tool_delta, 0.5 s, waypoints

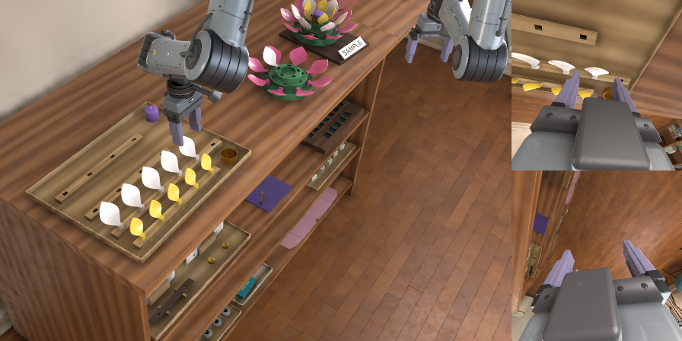R 536 895 1447, 0 100 0, 99 0 14, 94. L -114 982 1167, 8 100 -5, 53 0 84, 61. Base. Camera 1071, 4 69 73, 100 -6 0

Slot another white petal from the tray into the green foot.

R500500500 L504499545500500499500 B500500500
